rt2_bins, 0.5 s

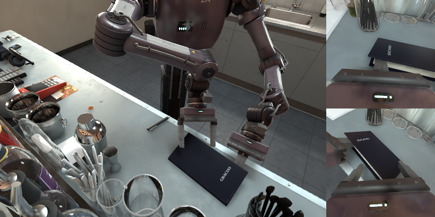R 525 -53 46, 74 -9 -67, 3 -98 17, 103. L 632 38 20, 63 -55 -55, -66 -75 0, 0. Camera 875 -236 563, -71 12 -69, 15 99 3

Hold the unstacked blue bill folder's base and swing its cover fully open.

0 149 96 161 154 115 71 16 128 128 128 128 128 128 254
